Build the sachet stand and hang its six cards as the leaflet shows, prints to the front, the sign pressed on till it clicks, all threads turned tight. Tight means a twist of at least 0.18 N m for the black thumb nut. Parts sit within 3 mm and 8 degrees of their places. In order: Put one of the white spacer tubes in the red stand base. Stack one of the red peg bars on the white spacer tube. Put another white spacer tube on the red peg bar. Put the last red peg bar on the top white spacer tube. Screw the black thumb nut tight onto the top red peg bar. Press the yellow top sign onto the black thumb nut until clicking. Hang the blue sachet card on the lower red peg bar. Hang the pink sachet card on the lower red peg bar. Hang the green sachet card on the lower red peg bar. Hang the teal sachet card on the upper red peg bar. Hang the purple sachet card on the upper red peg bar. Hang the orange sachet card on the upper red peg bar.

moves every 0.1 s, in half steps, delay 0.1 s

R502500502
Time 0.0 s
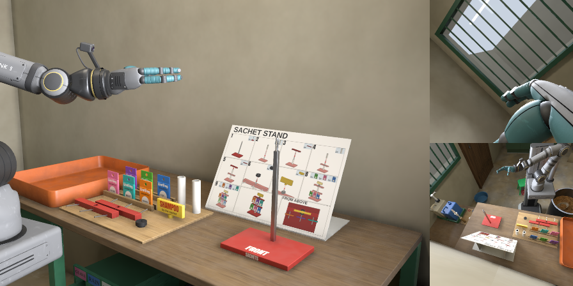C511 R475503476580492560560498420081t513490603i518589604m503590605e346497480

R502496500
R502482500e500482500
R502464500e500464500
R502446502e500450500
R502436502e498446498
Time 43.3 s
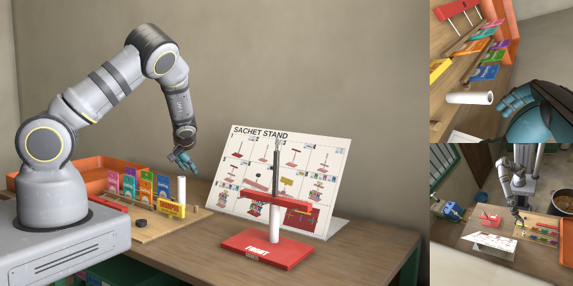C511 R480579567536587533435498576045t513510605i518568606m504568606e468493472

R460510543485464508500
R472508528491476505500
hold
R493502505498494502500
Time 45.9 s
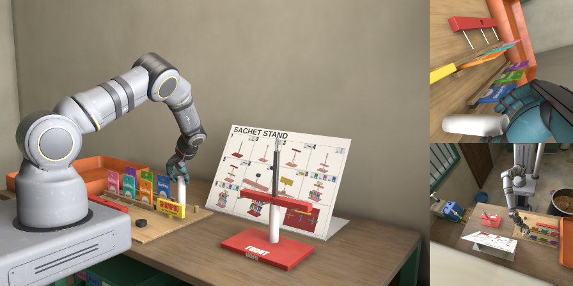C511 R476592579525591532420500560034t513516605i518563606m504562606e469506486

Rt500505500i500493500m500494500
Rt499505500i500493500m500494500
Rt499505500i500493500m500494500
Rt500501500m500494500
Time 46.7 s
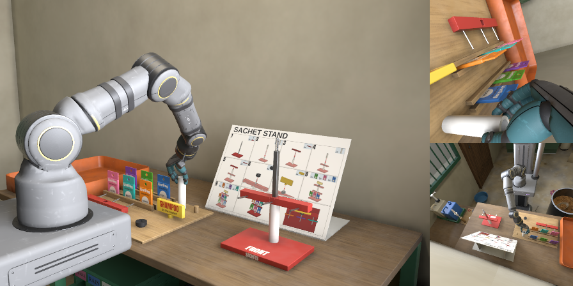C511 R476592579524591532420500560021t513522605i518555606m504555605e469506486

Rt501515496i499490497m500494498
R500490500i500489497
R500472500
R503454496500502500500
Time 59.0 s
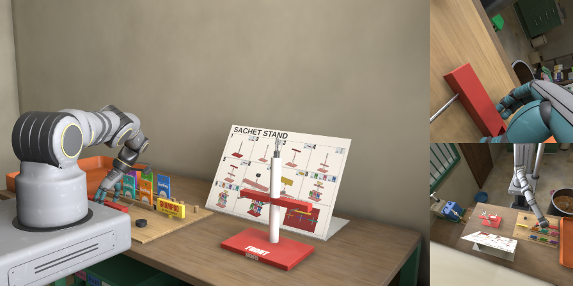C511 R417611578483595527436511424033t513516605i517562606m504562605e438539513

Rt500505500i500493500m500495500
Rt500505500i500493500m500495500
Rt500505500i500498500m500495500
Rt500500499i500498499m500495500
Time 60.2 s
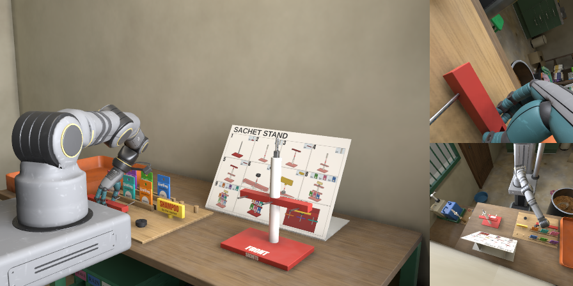C511 R417609578483595527436511424021t513521605i518554606m503555605e439535512

R511432479500512500500
R517422462500524502500
R527410439500538502500
R534394418500548500500e563340408
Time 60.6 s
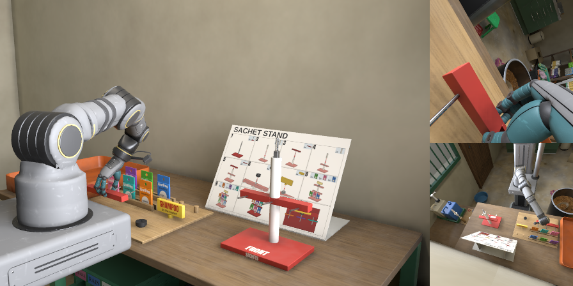C511 R418598574485594529430511430021t513521605i518554606m503555605e449517507

R543384407498558500500e546338387
R552382402498564500500e524346370
R563388408498570502500e505366365
R573400415498572502500
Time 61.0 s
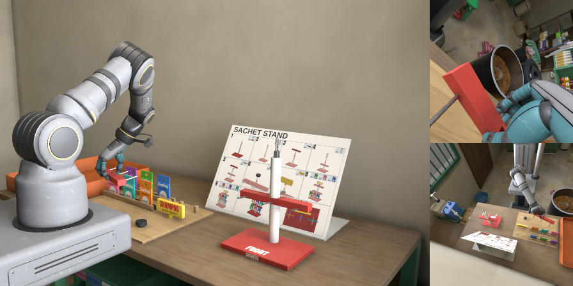C511 R426579560496594533411511457021t513521605i518554606m503555605e455491486

R583412427498572502500
R592422438498572500500
R598430447500572500500
R602436452500572500500
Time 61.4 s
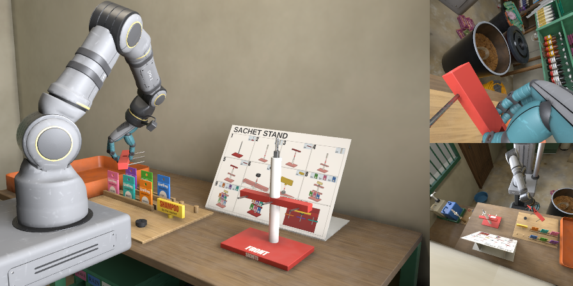C511 R440564548510595531401511497021t513521605i518554606m503555605e448477467

R603440454500572500500
R605440456500572500500
R607442458500572500500
R607442458500572500500
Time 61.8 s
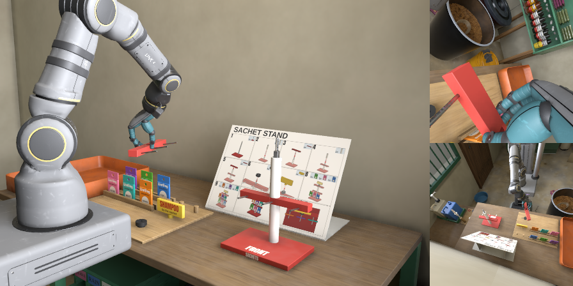C511 R458554540522594525408511539021t513521605i518554606m503555605e438471458

R609444461500572500500
R609444461500572500500
R610446463500572500500
R610448463500574500500
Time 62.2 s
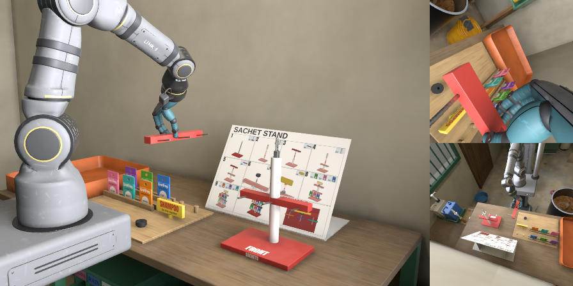C511 R477544533530595513433511573021t513521605i518554606m503555605e432470455

R612450465500574500500
R614454466500574500500
R614458466500572500500
R614466466500572500500
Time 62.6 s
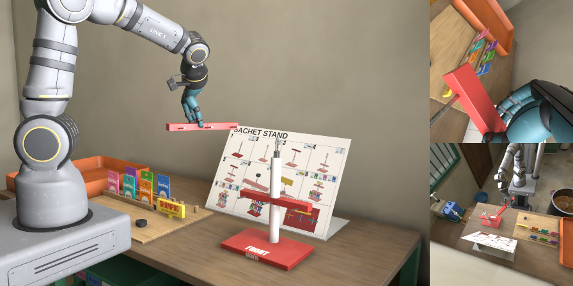C511 R496536526532595500470511595021t512521605i518554606m503555605e434470454

R616476468500572498500
R617486470500572498500
R619496472500572498500
R619506472500572500500
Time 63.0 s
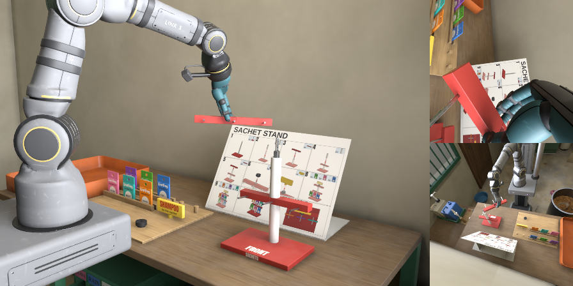C511 R515532521529595487511511599021t512521605i518554606m503555605e441472455

R611516475500566500500
R598520479500558498500
R579520485498546498500
R556516490498534498500t503519494
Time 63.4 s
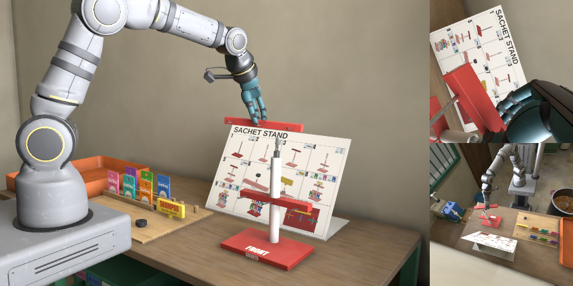C511 R533535516522595477547511588021t512521605i518554606m503555605e450476460

R535512495498522498500
hold
R506502499
hold
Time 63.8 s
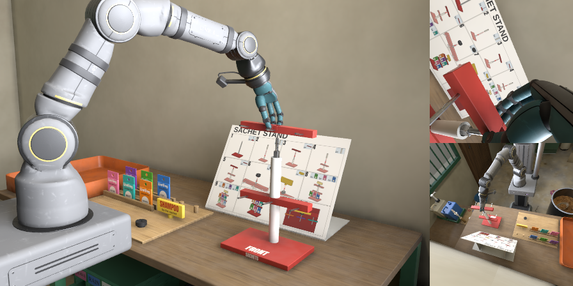C511 R539536515519594474558511581021t513521605i518554606m503555605e453477462

R500500500500500500500
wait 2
R500502500502500498500
R500504498503500496500
R500506498503500494500
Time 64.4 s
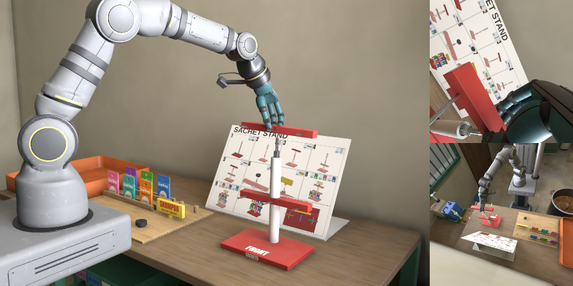C511 R539537515520595474558510581021t513521604i518554606m503555605e452477461

R500506498503500494500
R500510500
R500516500503500496500
R500522500
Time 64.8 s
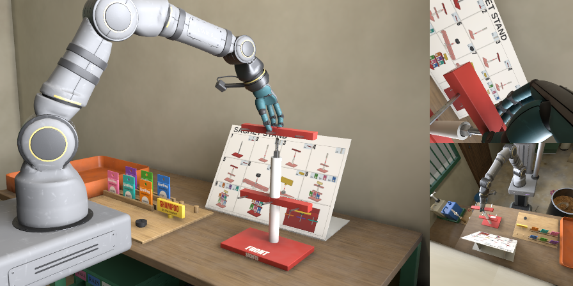C511 R539538515523594476558507581021t513521604i518554606m503555605e452477461

R500526500
R500528500
R500532500
R500532500
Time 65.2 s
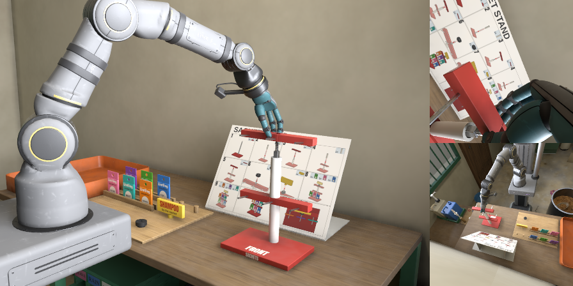C511 R539543515523594476558506581021t513521604i518554606m503555605e452477461

R500532500
R500530500
R500528500
R500520500
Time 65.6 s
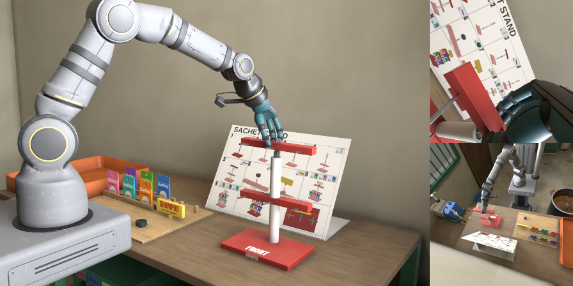C511 R539548515523594476558506581021t513521604i518554606m503555605e453478462

hold
hold
hold
R500502500m501494497
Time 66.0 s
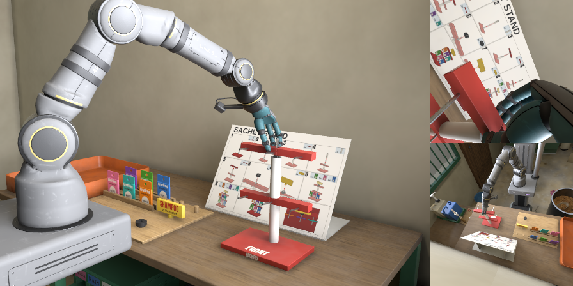C511 R539551515523594476558506581021t513521604i518554606m503555605e454478462

R500506500
R500510500
R502510500
R502508500
hold
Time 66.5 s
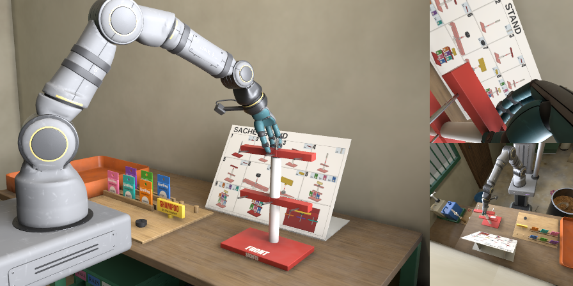C511 R539552515523594476558506581021t513521605i518554606m504555605e454478463

hold
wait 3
R500502500
hold
hold
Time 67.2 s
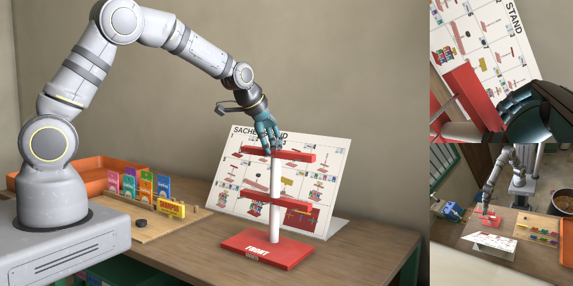C511 R539553515523594476558506581021t513521604i518554606m504555605e454478463

Rt502515496i499489497m500496498
R500500500t501505499i500496499m500498499
Rt500499500i500501500m500501500
Rt500499500i500501500m500501500
Rt500498500i500502500m500502500
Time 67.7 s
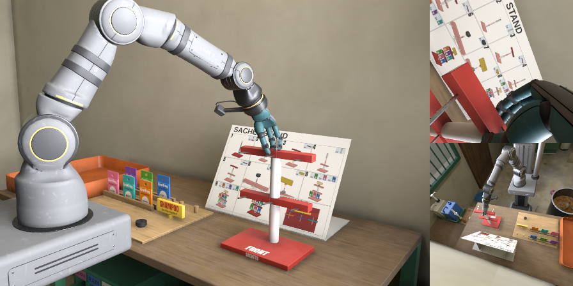C511 R539553515523594476558506581024t513519605i518556606m504556605e454478463

Rt500498500i500502500m500502500
Rt500495499i500507499m500506500
Rt500494500i500509499m500508500
Rt500496500
hold
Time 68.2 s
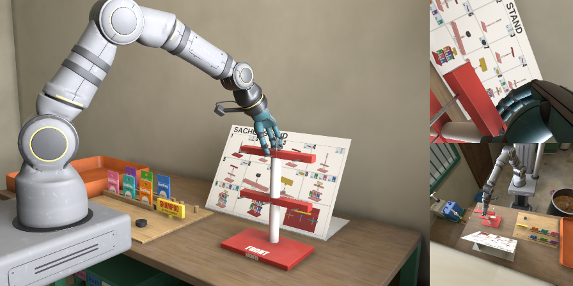C511 R539553515523594476558506581037t513514604i518563605m504563605e454478463

R498494500t500498500i500503500m499503500
R495478505t500494500i499506500m499507500
R488462510500498502500
R479450521497492506500
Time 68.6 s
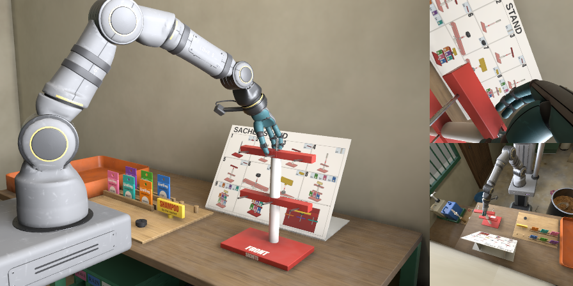C511 R539551515523594476558506581046t513510604i518569605m503569605e453478462

R465450531494484511500
R447458547491472521500
R429474557490460529500
R410496562491450533500
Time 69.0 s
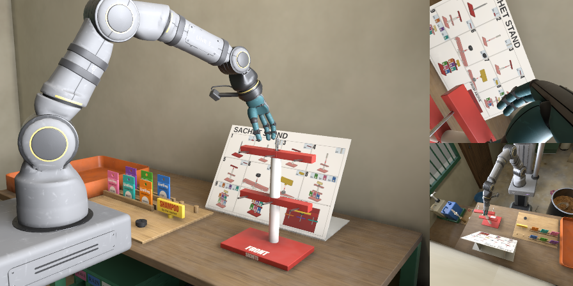C511 R532543521519595475548513586051t513507604i517571605m503571605e453477462

R395518560495444536500
R383538554499442536500
R376554549501442536500
R373568543505442533500
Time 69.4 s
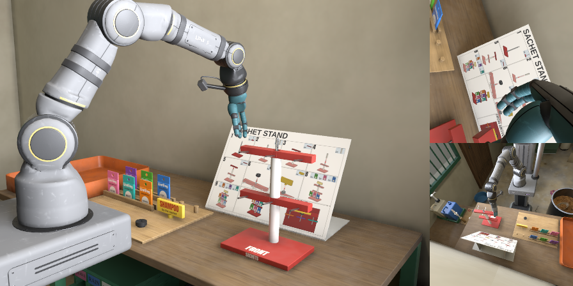C511 R514546531507597476515523596051t513507604i517571605m503571605e455479463

R372576536508444527500e521510495
R375584529511446522500
R377590525512450518500
R380594519514452514500
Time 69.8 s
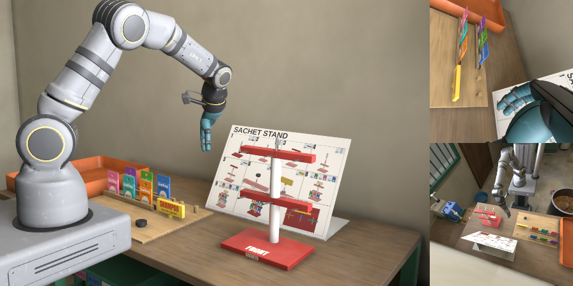C511 R492560537500598481480519596051t513507604i517571605m503572605e458480462

R383598516514454512500
R385602510515456508500
R390606505515458506500
R395608501516460502500
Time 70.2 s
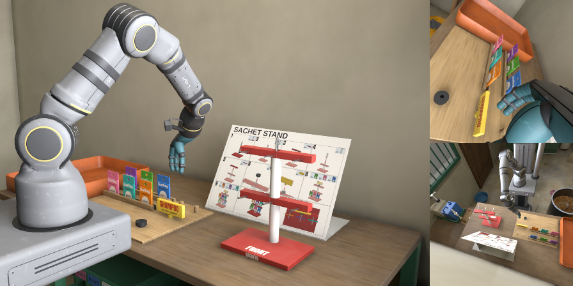C511 R472577540498599488454509588051t513507604i517571605m503572605e464485464

R401606498514464500500
R414594496512470498500
R430580494510476497500
R448558495508482497500
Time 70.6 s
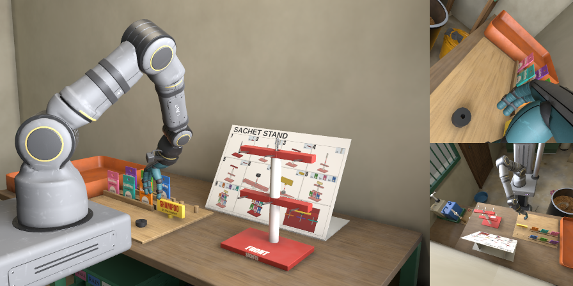C511 R456594540499600496437503577051t513507604i517571605m503572605e471494467

R466540497506488499500
R482520497
hold
hold
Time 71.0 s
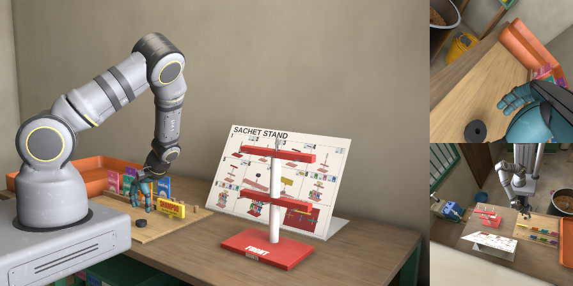C511 R450601539500600500431500573051t513507604i517571605m503572605e474497468

hold
R502500500
hold
R502502500
R502510500
R502518500
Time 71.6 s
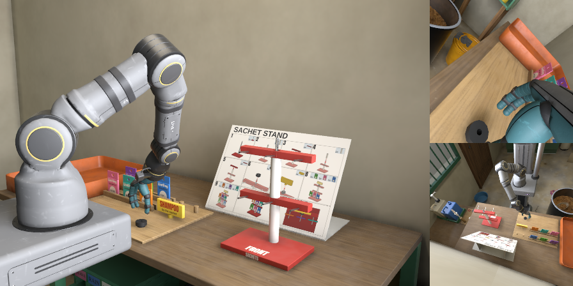C511 R450601539500600500432500573051t513507604i517571605m503572605e474498468

R502526502500498500500
R500530502
R500534502
R502534500
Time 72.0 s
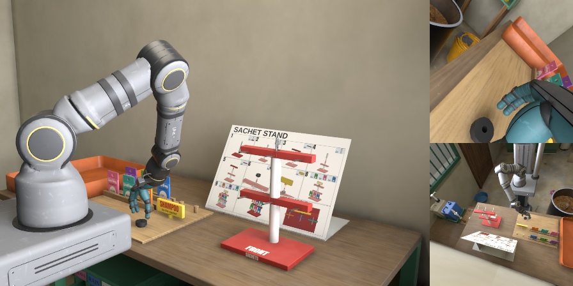C511 R450606540500600499431500572051t513507604i517571605m503572605e476502470

R502534498
R500528498
R500518500
hold
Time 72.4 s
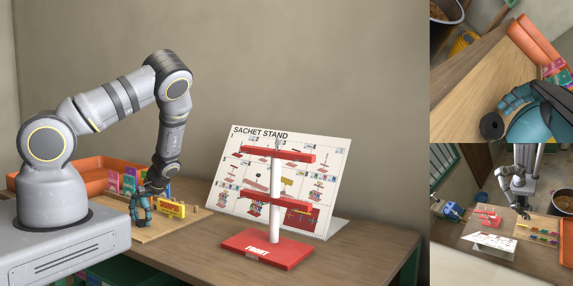C511 R450611539500600499431500572051t513507604i517571605m503572605e478505472

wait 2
Rt500502500i500498500m500499500
R500500500t500506500i500495500m500495500
Ri500495500
Rt500505500i500495500m500495500
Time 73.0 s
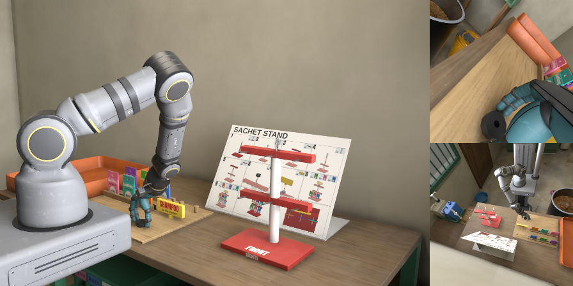C511 R450612540500600500431500572043t513511604i517567605m503568605e478506472

Rt500504500i500495500m500495500
Rt500504500i500495500m500496500
Rt500504500i500496500m500496500
Rt500504500i500496500m500496500
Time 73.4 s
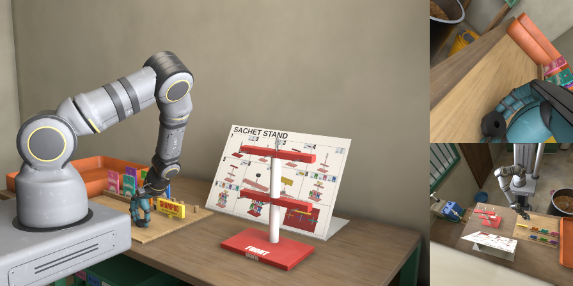C511 R450612540500600500431500572034t513516604i517562605m503563605e478506472

Rt500504500i501496500m500496500
Rt500504500i501496500m500496500
Rt500499500i500501500m500496500
Rm500496501
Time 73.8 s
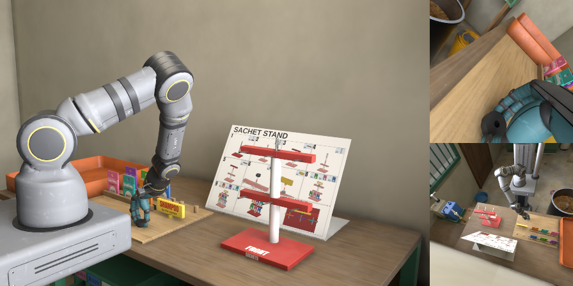C511 R450612540500600500431500572029t513517605i518560605m503558605e478506472

Rt500502500i500499500m500501501
Rt500509498i500495499m500500499
Rt501511498i500494499
Rt500508499m500498499
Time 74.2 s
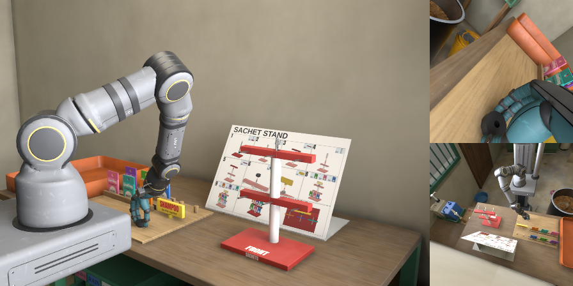C511 R450612540500600500431500572028t513519604i518560605m503559605e478506472

Rt501508499i499494499m500497499
Rt501509498i499493499m500496499
hold
hold
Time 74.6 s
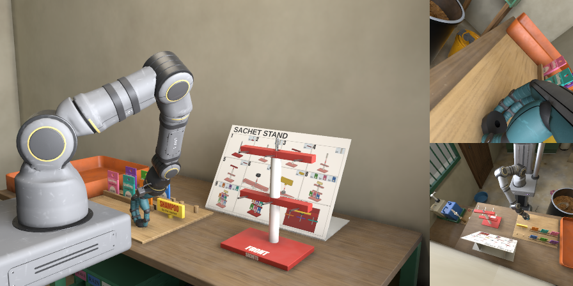C511 R450612540500600500431500572027t513519604i517559605m503558605e478506472

R502484498500502500500
R506464497500504500500
R521444493500510500500
R538430489500516500500
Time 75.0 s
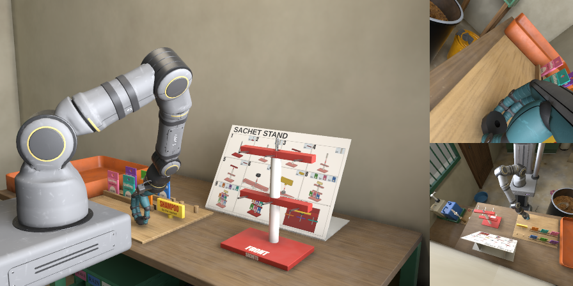C511 R451607539500600500433500574027t513519604i517559605m503558605e476502470

R561414480500526500500
R580398475500534500500
R593388471500540500500
R601384468500544500500t500511498i500492498
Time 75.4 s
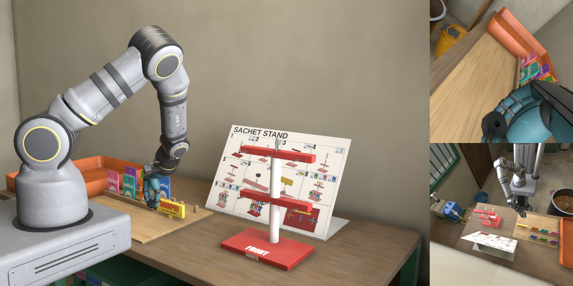C511 R463591536500600500447500585027t513519604i517559605m503558605e471491459

R606386466500546500500t500513497i500491498m501496499
R610386467500548500500
R610388467500548500500
R612388467500550502500t501513497
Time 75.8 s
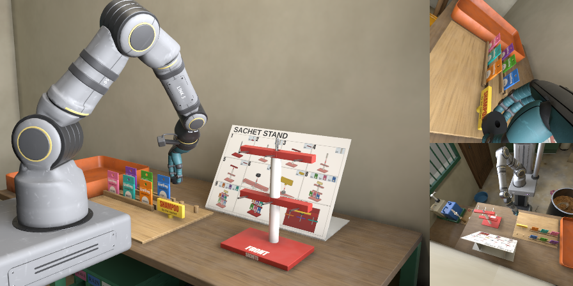C511 R481572530500600500472500596026t512519604i518559605m504558605e460480450

R612390465500550502500
R614390466500550500500
R614392464500550500500
R616394464500550500500
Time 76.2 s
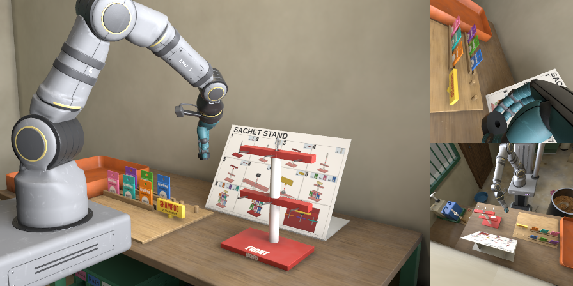C511 R500553525500600500501500600026t512519604i518559605m504558605e452475448

R620400462500552500500
R624410463500554500500
R627432461500556500500
R629458460500558500500
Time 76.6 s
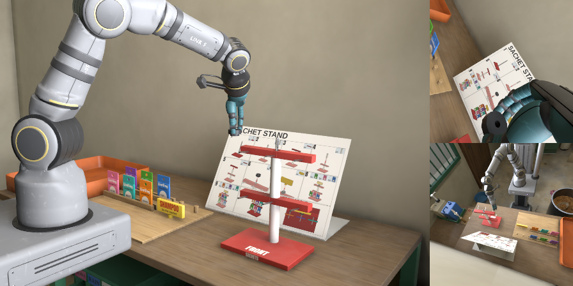C511 R521538518499600500531500595026t512519604i518559605m504558605e452476449

R618486464500552498500
R599508470498544498500
R574518478498532498500t502513497
R551518485500522498500
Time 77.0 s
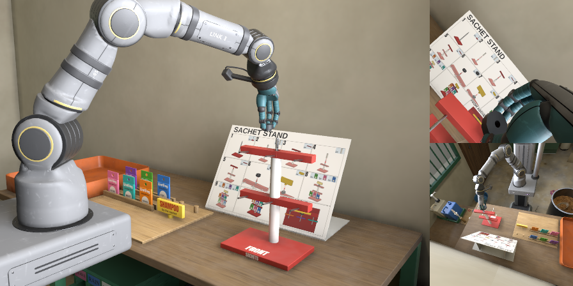C511 R538537513499600500556501583026t512519604i518559605m504558605e459480451

R527512492500512498500
hold
hold
hold
